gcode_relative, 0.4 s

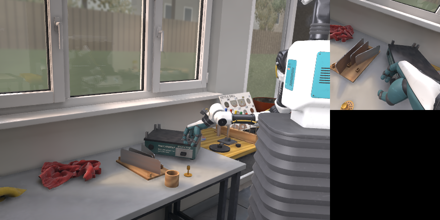R 409 -375 892, 23 30 -93, 78 -62 0, 27, tips 15 25 124, 24 67 125, 6 68 125, -10 40 66, -21 39 60. Base. Camera 464 1091 1394, 5 -97 -22, -100 -6 4

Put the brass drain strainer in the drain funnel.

G91 G1 X-0.4 Y44.6 Z-20.1 A-4.0 B3.0 C15.6 S27.7
